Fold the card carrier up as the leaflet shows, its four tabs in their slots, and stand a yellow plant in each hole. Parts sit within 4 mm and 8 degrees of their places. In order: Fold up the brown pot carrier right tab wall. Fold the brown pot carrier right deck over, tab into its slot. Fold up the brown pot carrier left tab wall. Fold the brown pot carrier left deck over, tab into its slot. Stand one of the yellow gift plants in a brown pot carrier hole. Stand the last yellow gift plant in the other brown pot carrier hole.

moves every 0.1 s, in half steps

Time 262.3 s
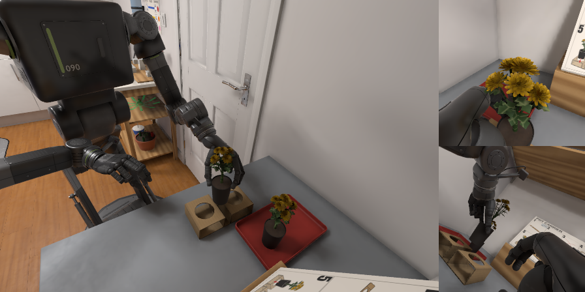C535 R450613358570564469558423474036t515521624i524572625m506572625r490541566l479539560e352583319 L506604351496579438401507515051t515487624i524421625m506421625r490457556l478459551e462601453

L442530473e502500501
L465526486e496502500
Le496502499
hold
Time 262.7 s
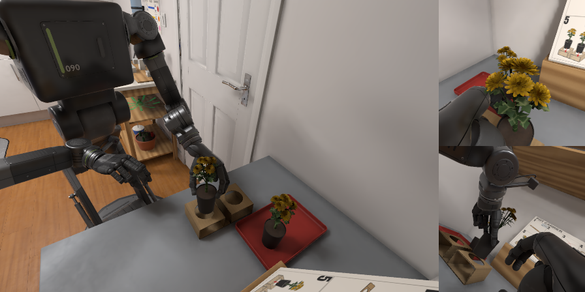C535 R450613358570564469558423474036t515521624i524572625m506572625r490541566l479539560e352583319 L497608347496579438401507515051t515487624i524421625m506421625r490457556l478459551e461601453

hold
L502498501
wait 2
L502500501
hold
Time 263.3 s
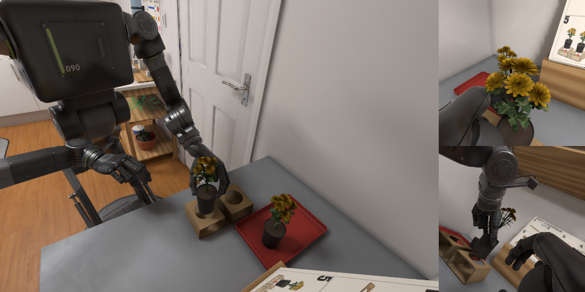C535 R450613358570564469558423474036t515521624i524572625m506572625r490541566l479539560e352583319 L498608347496579438401507515051t515487624i524421625m506421625r490457556l478459551e461601454

hold
hold
L498510499
L494526498
L494550498
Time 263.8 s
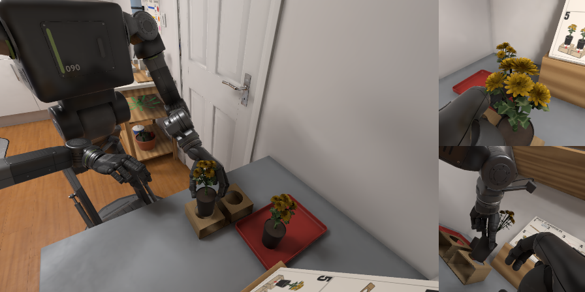C535 R450613358570564469558423474036t515521624i524572625m506572625r490541566l479539560e352583319 L497612347496579438401507515051t515487624i524421625m506421625r490457556l478459551e460601454

L498560499500498500500t502487499i499506500
L499554502
L499536502
L502520501e502498505
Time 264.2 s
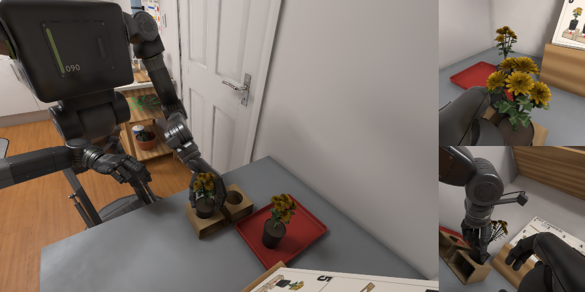C535 R450613358570564469558423474036t515521624i524572625m506572625r490541566l479539560e352583319 L497622347497579438401507514051t516486625i524421626m506421625r490457556l478459551e457603456

L500510500
L502504501
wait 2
Lt500494499i499503499m500503499
Lt499500500i500500501m500501500
Lt500501500i500499500m500499500
Lt500501500i500498500m500498500
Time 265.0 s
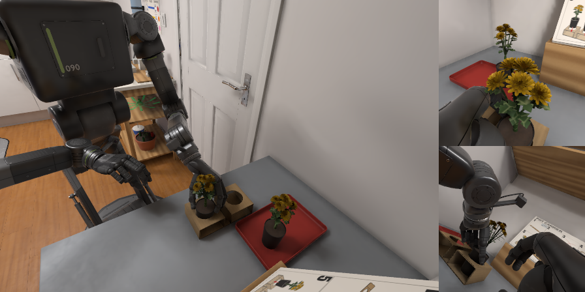C535 R450613358570564469558423474036t515521624i524572625m506572625r490541566l479539560e352583319 L497623347497579438401507514054t516489625i523419626m506420625r490457556l478459551e458603456

Lt500502500i500498500m500497500
Lt500502500i500497500m500497500
Lt500506500i500494500m500493500r500502504l500500502
Ll500501503
Lt499503500r500502507l501502506
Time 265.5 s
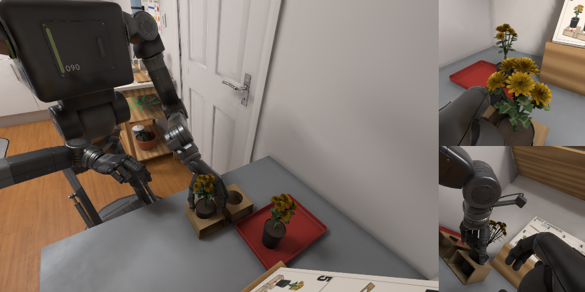C535 R450613358570564469558423474036t515521624i524572625m506572625r490541566l479539560e352583319 L497623347497579438401507514066t516494625i523413626m506413625r490459559l478459553e458603456

hold
Lr500500504l500500503
Lr500500502l500500502
L499498502r500500502l500500502
Lr500500502
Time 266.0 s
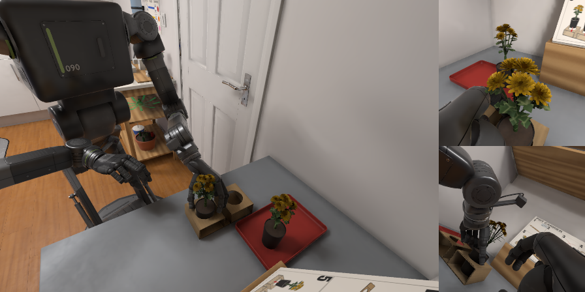C535 R450613358570564469558423474036t515521624i524572625m506572625r490541566l479539560e352583319 L497622347497579438401507514066t515494625i523413626m506413625r490459565l478461559e458603456

hold
hold
L500492504
L502484511
L502464529
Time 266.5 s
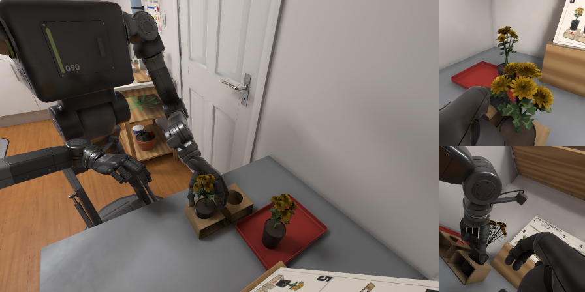C535 R450613358570564469558423474036t515521624i524572625m506572625r490541566l479539560e352583319 L497621348497579438401507514066t515494625i523413626m506413625r490459566l478461559e458603457

L502446544
L504428557
L505424560
L503448542
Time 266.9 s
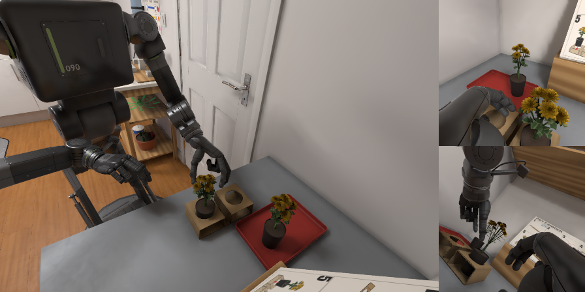C535 R450613358570564469558423474036t515521624i524572625m506572625r490541566l479539560e352583319 L498607359497578438401507514066t515494625i523413626m506413625r490459566l478461559e460602464

hold
hold
hold
hold
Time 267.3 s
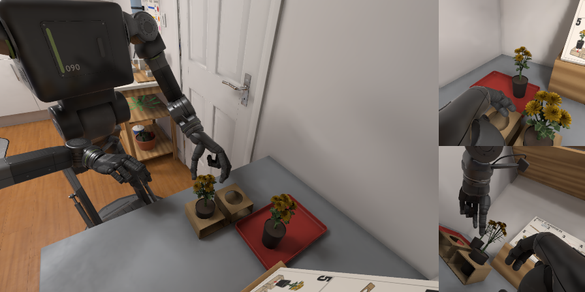C535 R450613358570564469558423474036t515521624i524572625m506572625r490541566l479539560e352583319 L498606360497579438401507514066t515494625i523413626m506413625r490459566l478461559e461601465

L533476515500496500500t500504500i500496500m500496500e526488504
L565454527500490500500t500506500i500494500m500494500e544480504
L593452519500486500500
L598472495499486502500
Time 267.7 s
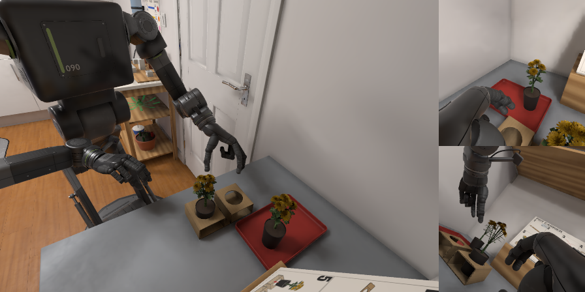C535 R450613358570564469558423474036t515521624i524572625m506572625r490541566l479539560e352583319 L511599363501579438401507508077t515499625i523407626m506407625r490459566l478461559e468598465

L599494470500488500500
L593510452500492500500
L591520441500492500500e533474438
L588522439500492500500
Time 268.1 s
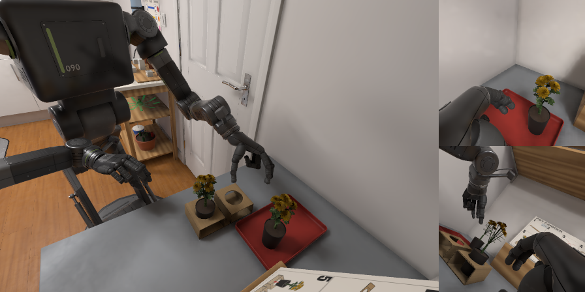C535 R450613357570564469558423474036t515521624i524572625m506572625r490541566l479539560e352583319 L530602354504579438400506502078t515500625i523407626m506407625r490459566l478461559e475594454

L586524439501492498500
L579524440501494498500
L551514462
L519504484
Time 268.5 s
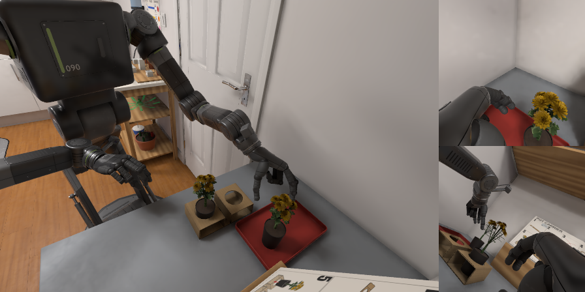C535 R450613357570564469558423474036t515521624i524572625m506572625r490541566l479539560e352583319 L544605344506579439400506499078t515500625i523407626m506407625r490459566l478461559e479588441

hold
hold
hold
hold
hold
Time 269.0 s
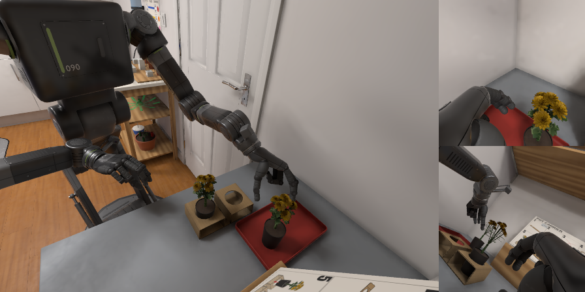C535 R450613358570564469558423474036t515521624i524572625m506572625r490541566l479539560e352583319 L544606344506579439400507498078t515500625i523407626m506407625r490459566l478461559e479588441

hold
L497498501
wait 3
L502528477500498500500e498496482
L506558455e506486468
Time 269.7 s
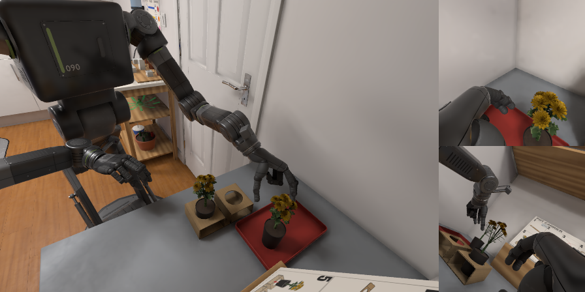C535 R450613358570564469558423474036t515521624i524572625m506572625r490541566l479539560e352583319 L544607343507579439400507498078t515500625i523407626m506407625r490459566l478461559e479588440

L506570445498498499500e504482456
L508560452
L504544463
L501532475
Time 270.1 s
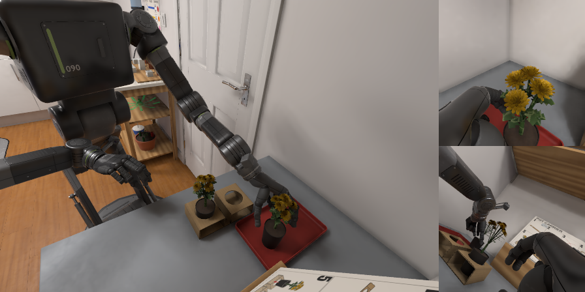C535 R450613357570564469558423474036t515521624i524572625m506572625r490541566l479539560e352583319 L545620333507579439400507497078t515500625i523407626m506407625r490459566l478461559e479584431

L501514487500500500500
hold
hold
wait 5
Lt500496500i500503500m500505500
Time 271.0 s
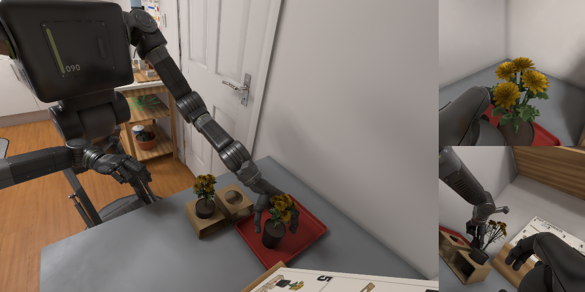C535 R450613357570564469558423474036t515521624i524572625m506572625r490541566l479539560e352583319 L545622331507579439400507497078t515500625i523407626m506407625r490459566l478461559e478583429

hold
Lt500496500m500505500
Lt500496500i500503500m500505500
Lt500496500m500505500
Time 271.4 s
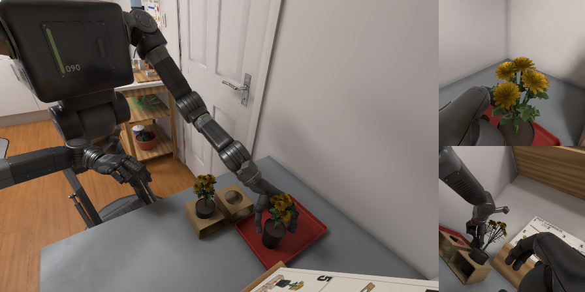C535 R450613357570564469558423474036t515521624i524572625m506572625r490541566l479539560e352583319 L545622331507579439400507497069t515495625i523410626m506413625r490459566l478461559e478583429

Lt500496500m500505500
Lt500496500i500503500m500505500
Lt500496500m500505500
Lt500496500i500503500m500505500
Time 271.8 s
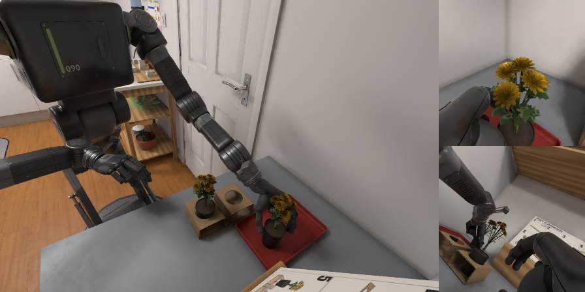C535 R450613357570564469558423474036t515521624i524572625m506572625r490541566l479539560e352583319 L545622331507579439400507497061t515491625i523413626m506418625r490459566l478461559e478583429

Lt500496500i500503500m500505500
Lt500496500i500503500m500505500
Lt500501500i500503500m501500500
Li500504500
Li500504500
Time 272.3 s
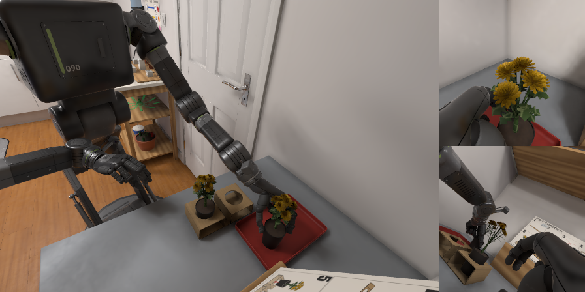C535 R450613357570564469558423474036t515521624i524572625m506572625r490541566l479539560e352583319 L545622331507579439400507497055t515490625i523419626m507421626r490459566l478461559e478583429

L499496502i500504500
Li500505500m499501500
Li500505500
Lt500499500i500501500
L499498502t500493500i500502499m500503499
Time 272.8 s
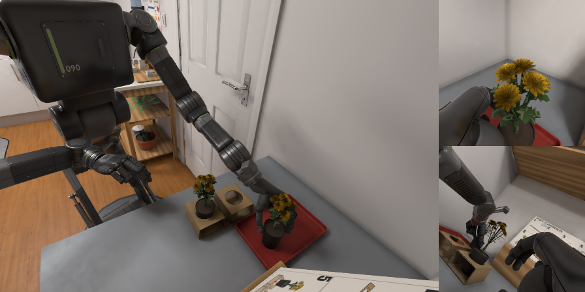C535 R450613357570564469558423474036t515521624i524572625m506572625r490541566l479539560e352583319 L545622331507579439400507497054t515491625i523423626m506422626r490459566l478461559e478583429

Lt501488499i500504499m500505499r500500497l501500498
Lt501487499i500506499m500505499
Lm500505499r500500497l501500497
Lt501488499i499507499m500507499r500500497
Ll500500498
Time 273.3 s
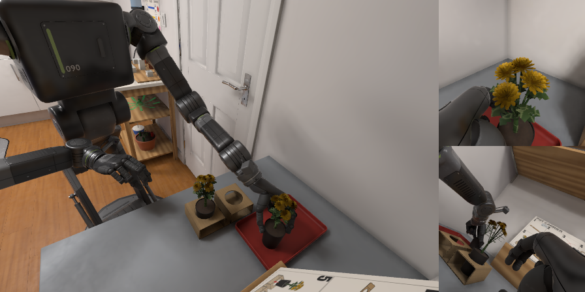C535 R450613357570564469558423474036t515521624i524572625m506572625r490541566l479539560e352583319 L545622331507579439400507497051t515489624i524423625m506423625r490459562l479461556e478583429

Lm500506499r500500497l500500498
hold
Lr500499497l500499498
L499490502
L499454502r500499497l500499498
L499416504
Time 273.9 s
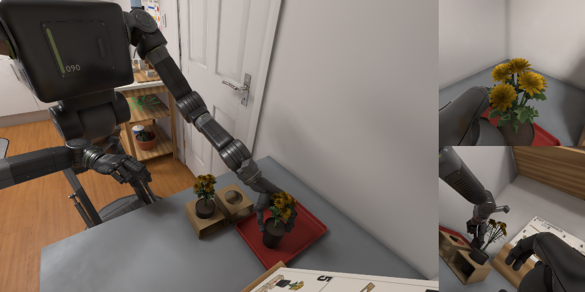C535 R450613357570564469558423474036t515521624i524572625m506572625r490541566l479539560e352583319 L545620331507579439400507497051t515489624i523423625m506423625r490459558l478459553e479583429

L489400513
L477418527t500487499r499499499l500499499
L460450549e501522554
L447478565e492534570
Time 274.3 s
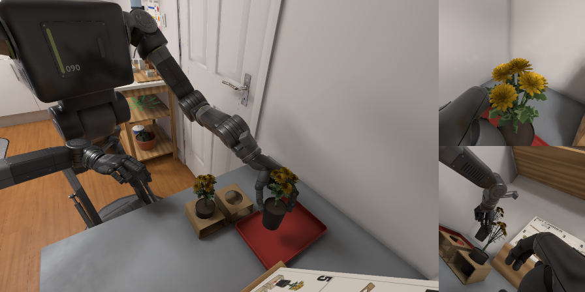C535 R450613357570564469558423474036t515521624i524572625m506572625r490541566l479539560e352583319 L542604334507579439400507497051t515489624i523423625m506423625r490458556l478459551e480585435

L440496573e483540579
L437500574e477540577
L437500574e475534576
L440504573e473530575
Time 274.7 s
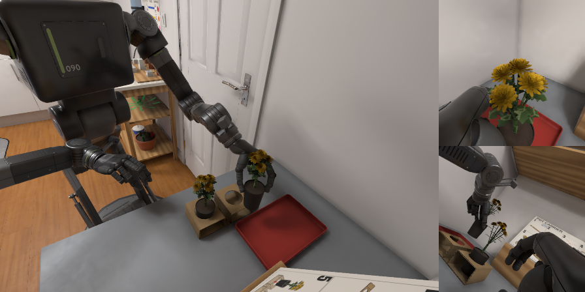C535 R450613358570564469558423474036t515521624i524572625m506572625r490541566l479539560e352583319 L531603349507579439400507497051t515489624i523423625m506423625r490458556l478458551e476592451

L445518565e471526570
L456532554
L473528530
hold
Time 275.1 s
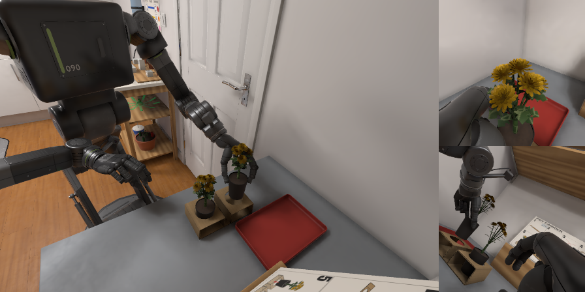C535 R450613358570564469558423474036t515521624i524572625m506572625r490541566l479539560e352583319 L520608361507579439400507497051t514489624i523423625m506423625r490458556l478458551e471597462

hold
L500500500
hold
hold
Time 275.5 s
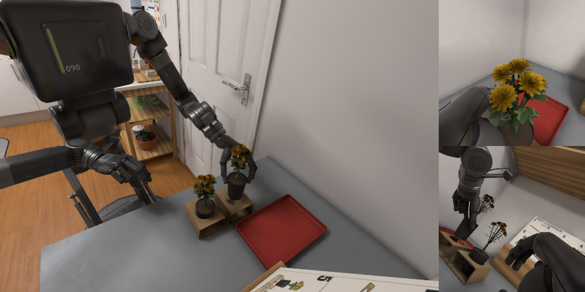C535 R450613358570564469558423474036t515521624i524572625m506572625r490541566l479539560e352583319 L520608361507579439400507497051t514489624i523423625m506423625r490458556l478458551e471597462

L498512499503500499500
L497528497506500500500
L497550497
L499560497
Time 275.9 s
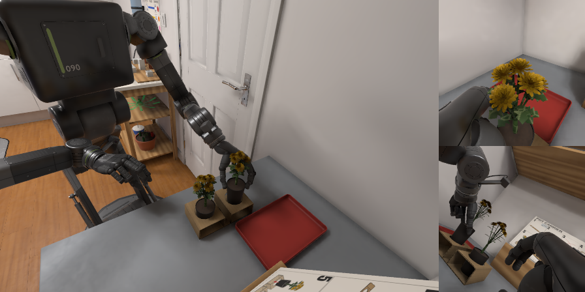C535 R450613358570564469558423474036t515521624i524572625m506572625r490541566l479539560e352583319 L520615361507580441400506497051t514489624i523423625m506423625r490458556l478458551e469598462

L500554500t502487499r500499500
L500536500
L499518502e499500504
L499510502
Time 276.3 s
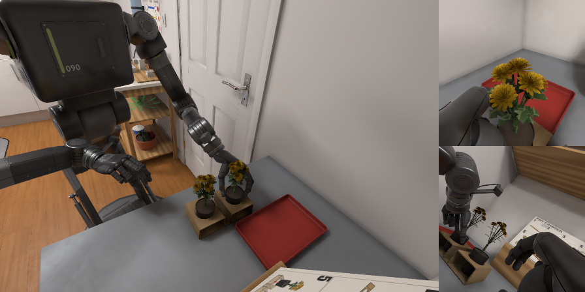C535 R450613358570564469558423474036t515521624i524572625m506572625r490541566l479539560e352583319 L520622361507580441400507497051t515489625i523423625m506423625r490457556l478458551e467599463

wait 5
L499500497
hold
hold
hold
